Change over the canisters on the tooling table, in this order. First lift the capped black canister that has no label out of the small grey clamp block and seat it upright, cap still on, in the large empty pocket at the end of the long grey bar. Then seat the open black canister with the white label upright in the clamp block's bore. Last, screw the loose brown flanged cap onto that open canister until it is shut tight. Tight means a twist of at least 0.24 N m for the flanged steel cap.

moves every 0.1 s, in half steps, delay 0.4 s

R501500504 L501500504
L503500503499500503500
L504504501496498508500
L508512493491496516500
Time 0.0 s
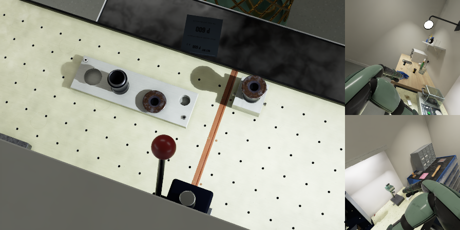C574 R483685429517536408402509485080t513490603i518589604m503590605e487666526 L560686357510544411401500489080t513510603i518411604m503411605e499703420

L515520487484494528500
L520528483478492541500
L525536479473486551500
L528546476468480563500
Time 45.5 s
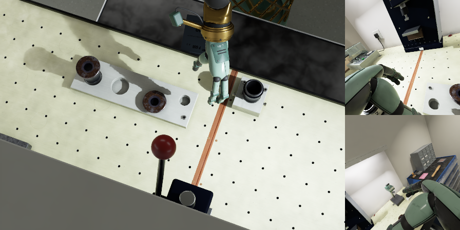C574 R483685429517536408402509485080t513490603i518589604m503590605e487666526 L504771347473595485462504592069t512502605i518419606m503420605e508691412

L448514490507522483500
L462522494506516485500
L478528499503512491500
L492520501501508496500
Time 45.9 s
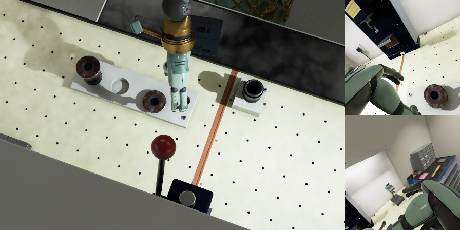C574 R483685429517536408402509485080t513490603i518589604m503590605e487666526 L488772343490599496481502598069t512502605i518419606m503420605e505699412

hold
hold
hold
hold
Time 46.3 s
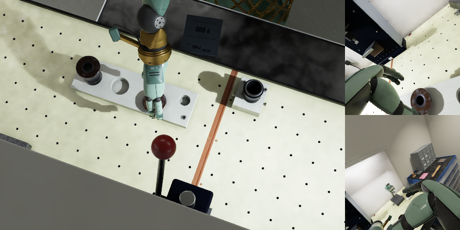C574 R483685429517536408402509485080t513490603i518589604m503590605e487666526 L481778342500600500492500600069t512502605i518419606m503420605e504708409

hold
L502518506t500496500i500504500m500505500
L504538507
L504542507i500504500m500505500
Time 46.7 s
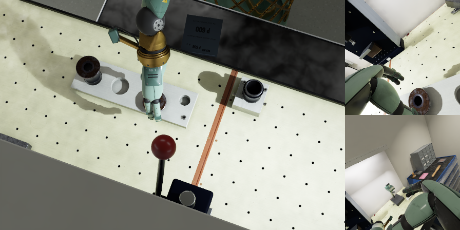C574 R483685429517536408402509485080t513490603i518589604m503590605e487666526 L481778342500600500493500600069t512502605i518419606m503420605e504708409

L502534506t500497500i500504500m500505500
L502520506t500497500i500504500m500505500
Lt500497500i500504500m500505500
L504498505t500497500i500504500m500505500
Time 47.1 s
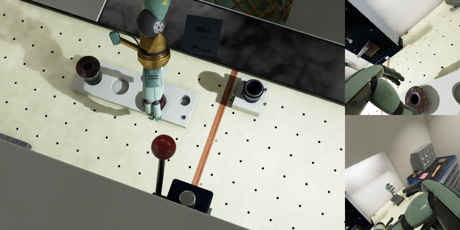C574 R483685429517536408402509485080t513490603i518589604m503590605e487666526 L481784342500600500493500600062t513498605i518423606m503424605e504713408

Lt500502500i500504500m500505500
Li500504500m500505500
Li500505500m500499500
Li500505500m500498500
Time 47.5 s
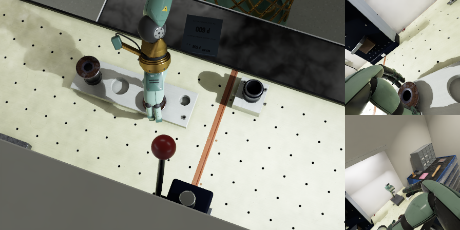C574 R483685429517536408402509485080t513490603i518589604m503590605e487666526 L481788342500600500493500600054t513496605i518428606m503430605e504715408

Lt500501500i500505500
Lt500498500i500502500m500502500
Lt500491500i500505499m500504499
Lt501484500i500508499m500506499
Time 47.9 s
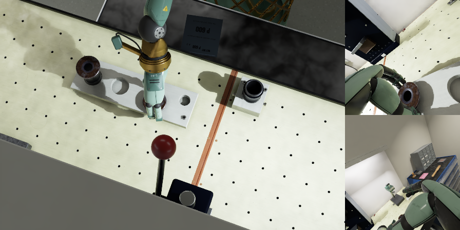C574 R483685429517536408402509485080t513490603i518589604m503590605e487666526 L481787342500600500493500600052t513498605i518432606m503433605e504715408

Lt501483499i500510498m500505499
Lt501483499i499512498m500506499
hold
hold
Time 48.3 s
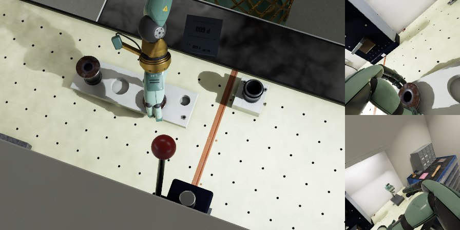C574 R483685429517536408402509485080t513490603i518589604m503590605e487666526 L481787342500600500493500600049t512497605i518435605m503434605e504715408

L504496505
hold
hold
L504482505500496500500
